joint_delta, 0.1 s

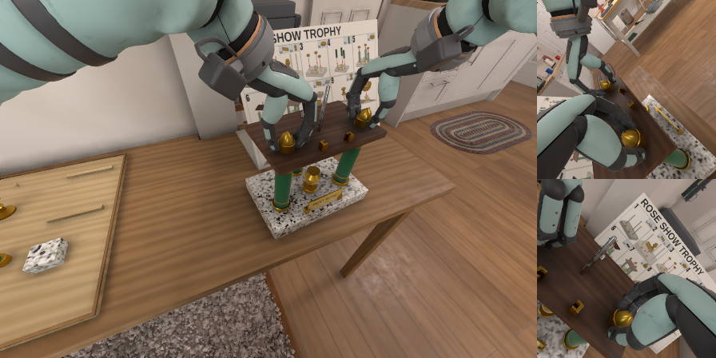R joints 118 75 -61 104 116 -93 63, 621 -160 193, 0 -1 -100, 91 42 -1, 22, tips 12 21 104, 20 56 105, 5 55 105. L joints 126 52 -63 98 123 -83 39, 555 -28 192, 0 1 -100, -44 90 1, 22, tips 12 -21 104, 20 -55 105, 6 -57 105. Torso joints 44. Base. Head 0 21. Camera 319 0 369, 67 0 -74, 0 -100 0

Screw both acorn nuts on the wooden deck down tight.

R434486577422625521166502t500499500i500501500m500501500 L577511415554412496790499t501498500i500499500m500499500 B500500500
